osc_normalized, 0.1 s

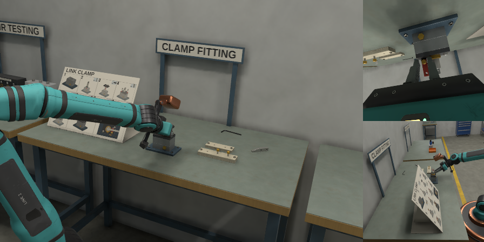R 529 -145 949, 84 -1 -55, 1 100 0, 21. Camera -683 -714 1482, 87 36 -34, 40 -91 5

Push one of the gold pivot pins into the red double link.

[0.000, 0.000, 0.000, 0.000, 0.000, 0.000, 0.54]
